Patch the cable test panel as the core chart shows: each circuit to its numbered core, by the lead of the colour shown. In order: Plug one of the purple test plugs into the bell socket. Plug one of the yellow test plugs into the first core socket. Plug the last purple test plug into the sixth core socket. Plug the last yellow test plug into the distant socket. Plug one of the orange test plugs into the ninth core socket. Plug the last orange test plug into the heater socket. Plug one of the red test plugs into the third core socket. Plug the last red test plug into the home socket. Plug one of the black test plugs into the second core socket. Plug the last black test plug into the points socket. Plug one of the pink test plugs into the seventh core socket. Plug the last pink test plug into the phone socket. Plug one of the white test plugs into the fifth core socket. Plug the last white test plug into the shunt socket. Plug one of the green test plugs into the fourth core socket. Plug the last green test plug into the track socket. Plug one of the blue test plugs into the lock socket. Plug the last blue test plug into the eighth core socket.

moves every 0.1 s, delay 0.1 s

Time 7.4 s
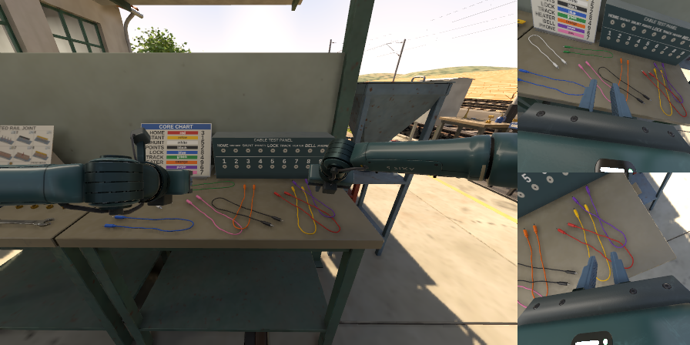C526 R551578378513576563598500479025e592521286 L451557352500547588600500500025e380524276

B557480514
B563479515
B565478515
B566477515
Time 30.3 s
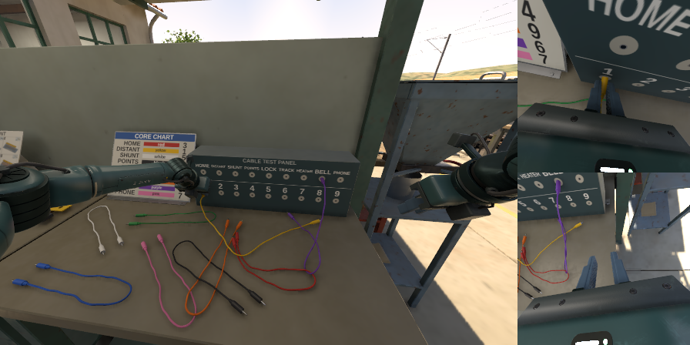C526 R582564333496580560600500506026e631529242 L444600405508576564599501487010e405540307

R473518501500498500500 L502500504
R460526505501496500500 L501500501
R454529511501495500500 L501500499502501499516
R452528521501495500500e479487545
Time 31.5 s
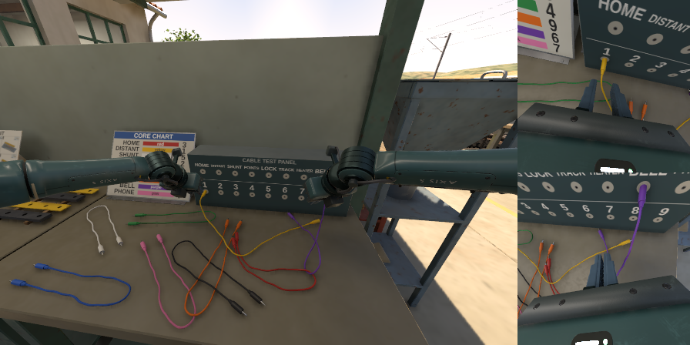C526 R536580365486578561597500522003e601523284 L443587386510575566599499486026e390533293

R496547528501499500528e482527519 L501471450497506501500
R502549521 L501471449497506501500
R502540516 L501473451497506501500e482499472
R501529511 L501475457497505500500e485498475
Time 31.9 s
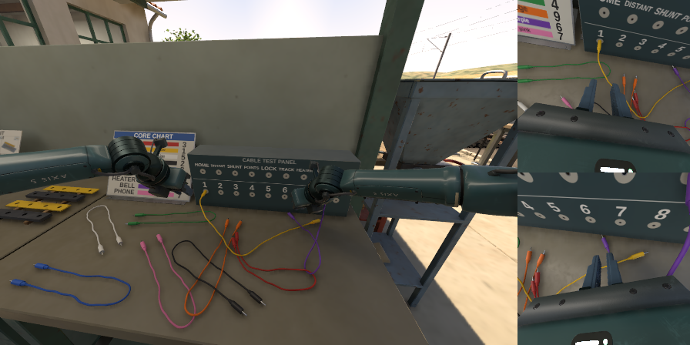C526 R532597378484577561597501524016e592533293 L443574366514577562598500478026e380530280

R500518506 L501480465497504500500
R501509503 L501485474497504501500
L500490482
R500500501 L500494490
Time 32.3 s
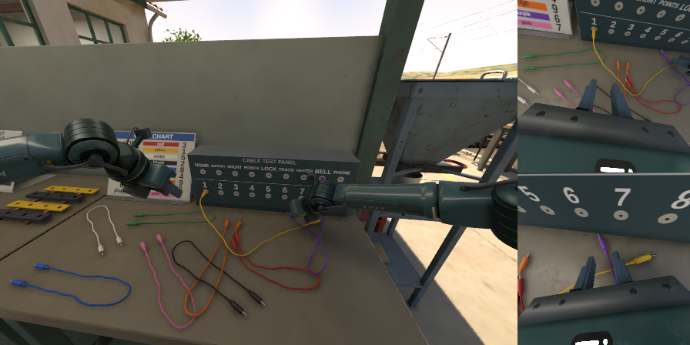C526 R532606381484577562597500524031e589539295 L443565350517579559596500472026e375531272

hold
hold
hold
R499499507
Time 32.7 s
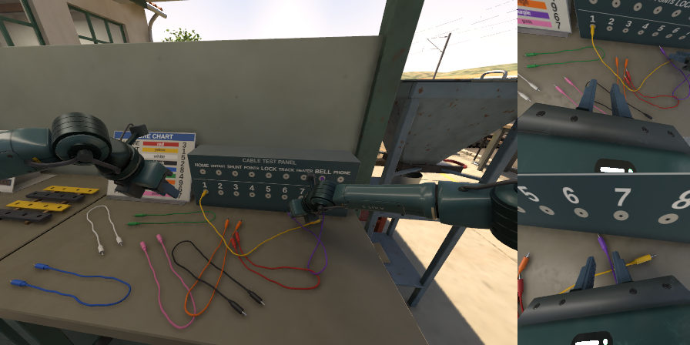C526 R532607381484577562597500524031e589539295 L443564348517579558596500471026e375531271

R497500514501499499500
R495501519
R495503520501498500500
R497509516
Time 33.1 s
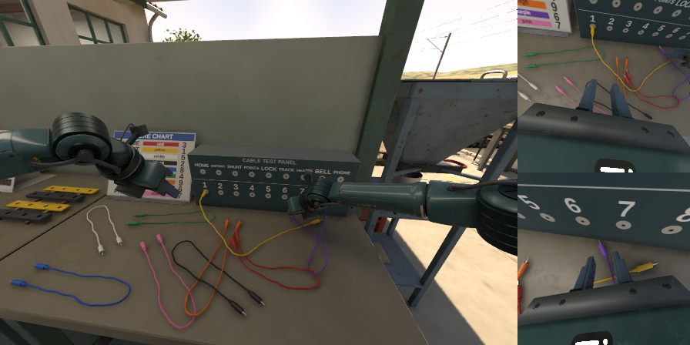C526 R531607386484577562597499525031e586541297 L443564348517580558596500471026e375531271

R498516512500499500500
R499518506
R499517502
R500514500
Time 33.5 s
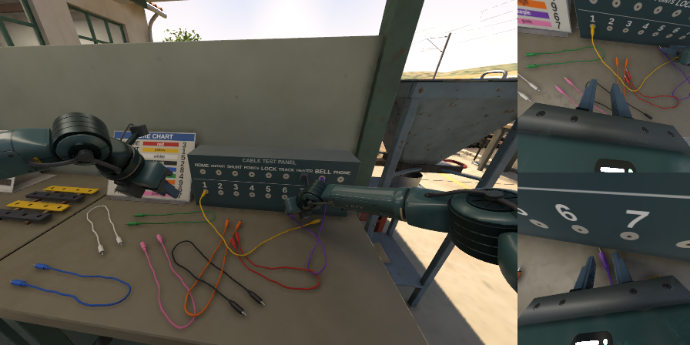C526 R530612391483577562596500526031e581546299 L443564348517580558596500471026e375531271

R500511500
R501506500
hold
R500502500
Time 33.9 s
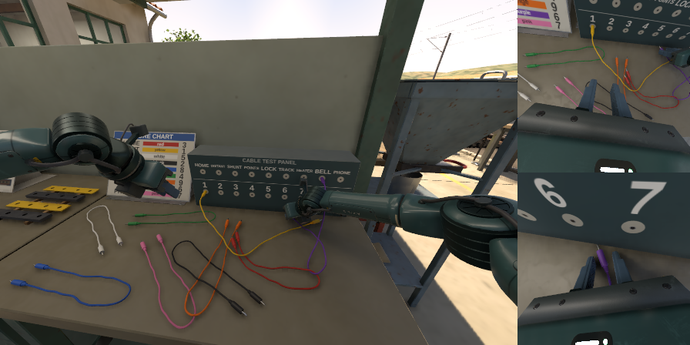C526 R530616391483576562596500526031e580549299 L443564348517580558596500471026e375531271

hold
R500502500500500500469
hold
hold
hold
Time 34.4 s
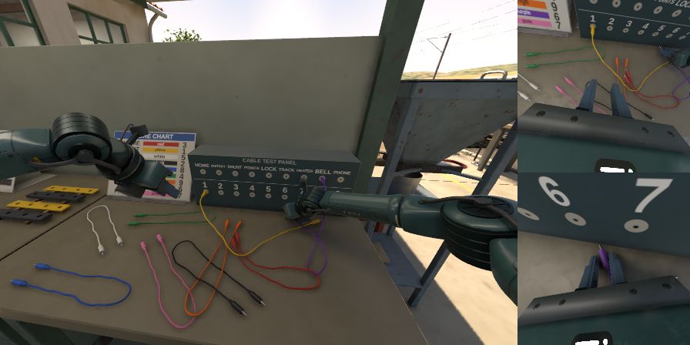C526 R529616391482576562596500527016e580549299 L443564348517579558596500471026e375531271

hold
hold
hold
hold
R506497492
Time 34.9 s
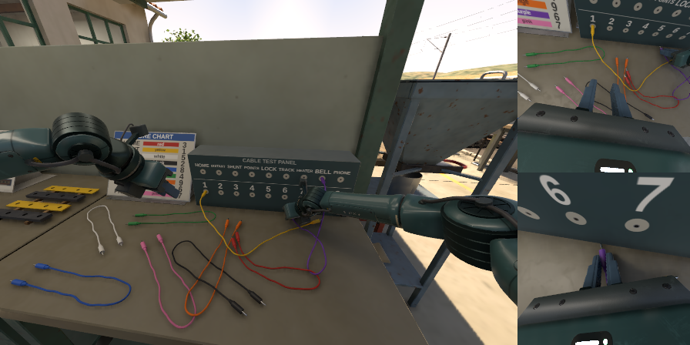C526 R529616391482576562596500527011e580549299 L443564348517579558596500471026e375531271

R508490480
R506479465500501499500e528472487
R504470455500503499500
R494462456500510500500
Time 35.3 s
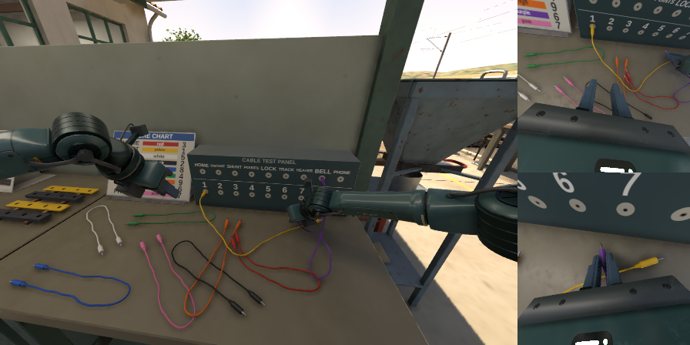C526 R531610380484576563597499525011e587542296 L443564348517580558596500471026e375531271

R482457463500517500500
R471457474501523500500e474471506
R468464486501525500500
R480480510500518500500
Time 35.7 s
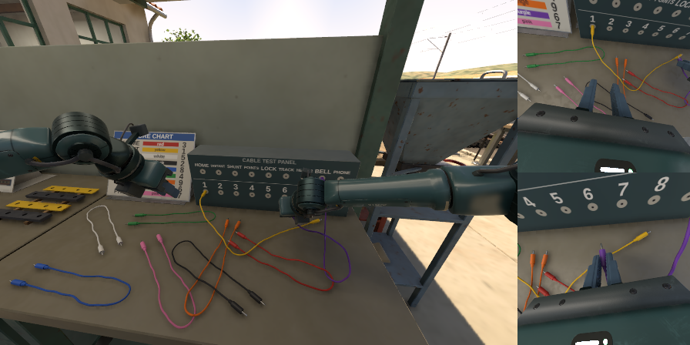C526 R524594367500576565600499500011e588530294 L443564348517580558596500471026e375531271

R495497531499508500500
R503504534
R503503524
R502501512501500500500
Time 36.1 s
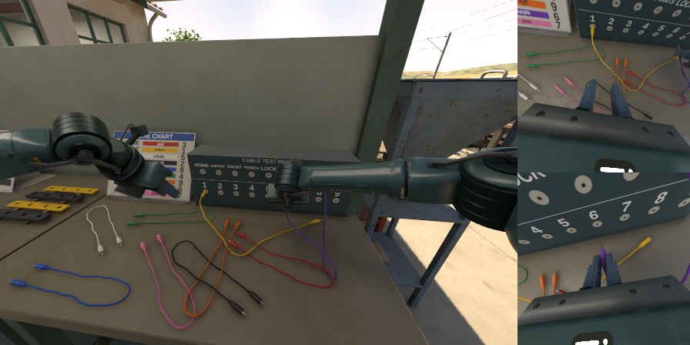C526 R521592377508576564599499488011e576531298 L443564348517580558596500471026e375531271

hold
R500500501
hold
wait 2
R500506506
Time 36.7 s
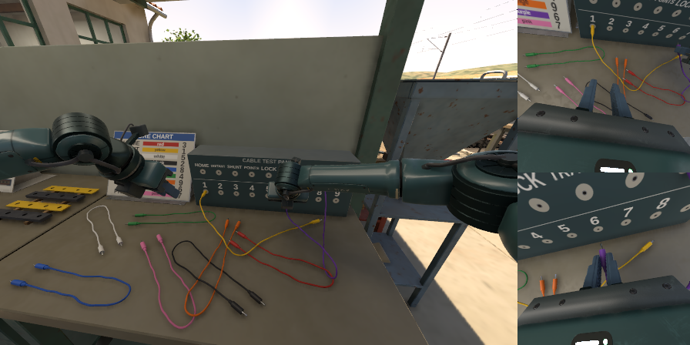C526 R521592379508576565599499488011e575532299 L443564348517580558596500471026e375531271

R500512512
R500516516
R501516517
R501512515
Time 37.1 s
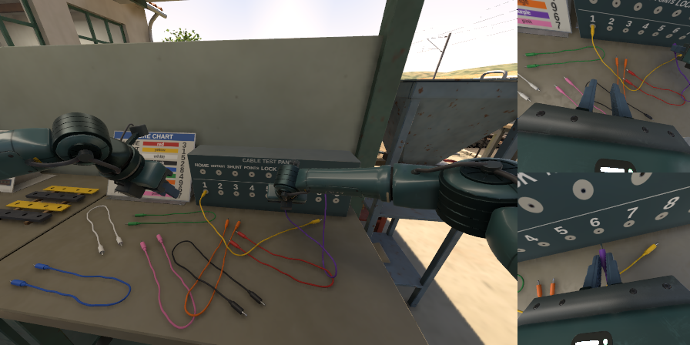C526 R521596383508576564599499488011e572535300 L443564348517580558596500471026e375531271

R501507513
R500503510
R501501508
R501500506
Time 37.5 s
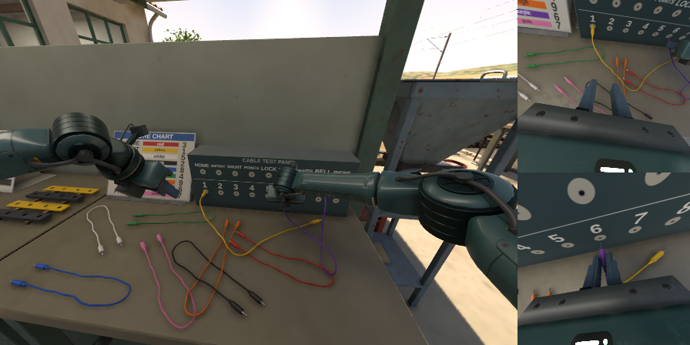C526 R522600389508576565599499488011e569539302 L443564348517580558596500471026e375531271

R501500505
R501500505
R500500505
R500500505
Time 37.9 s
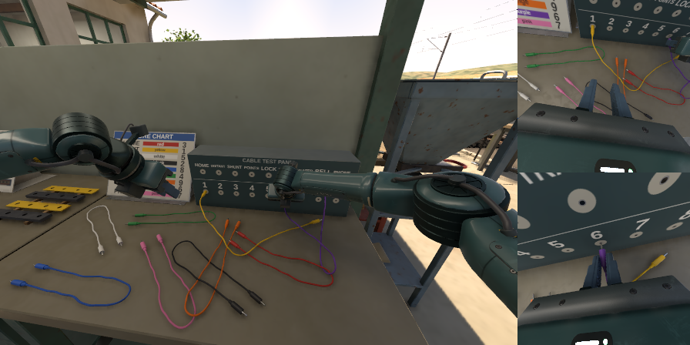C526 R522600391508576565599499488011e567541302 L443564348517580558596500471026e375531271

hold
hold
hold
R501501504
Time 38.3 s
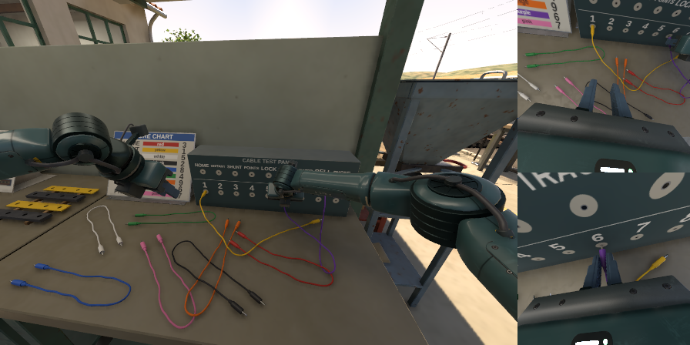C526 R522599392509576565599499488011e567541302 L443564348517579558596500471026e375531271

R501501508
R501501510
R501501510
R502501511
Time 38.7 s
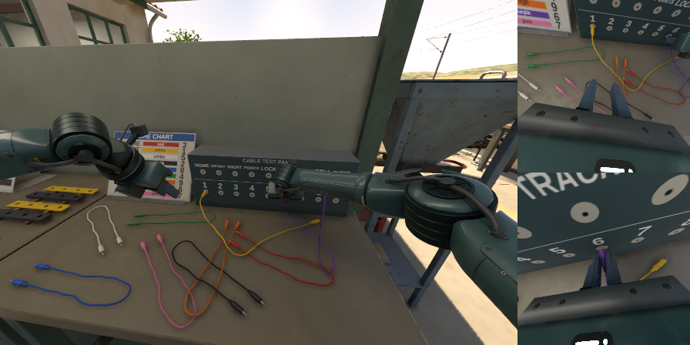C526 R522599394509576564599499488011e565542303 L443564348517579558596500471026e375531271

R502501511
R502501510
hold
hold
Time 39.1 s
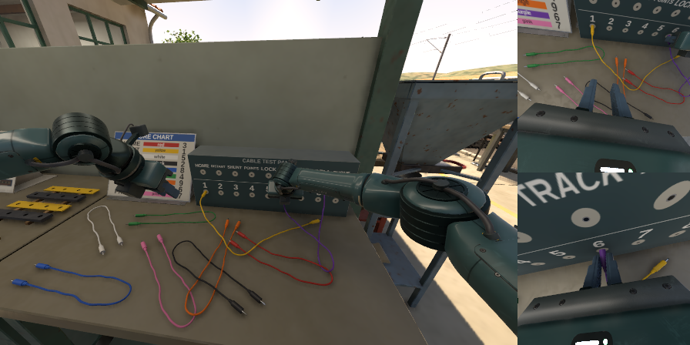C526 R522599395509577564599499488011e564543303 L443564348517579558596500471026e375531272

R501501507
R501501504
R500501501
R500501499501499500515
